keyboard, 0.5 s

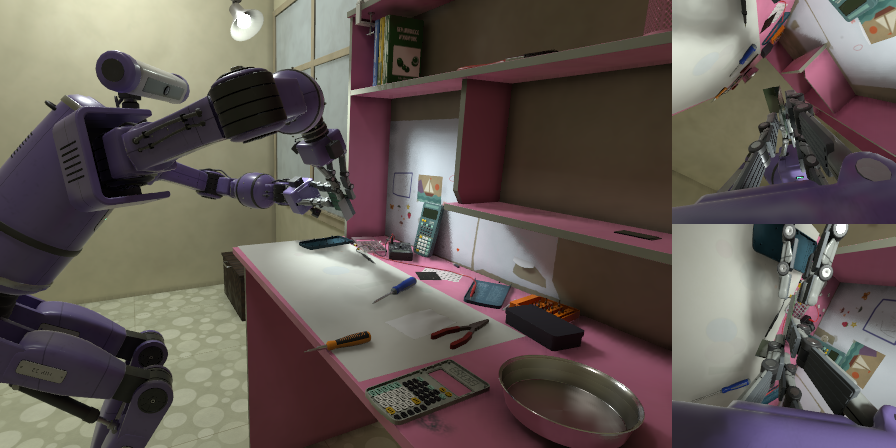R 17 143 1044, 39 87 31, 68 -50 54, 0. L -16 172 1115, 60 -5 -80, 68 -50 54, 18. Camera 328, 0 21 98, 100 -2 0

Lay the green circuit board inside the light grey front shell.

R> x1 L> d4 r1 s5
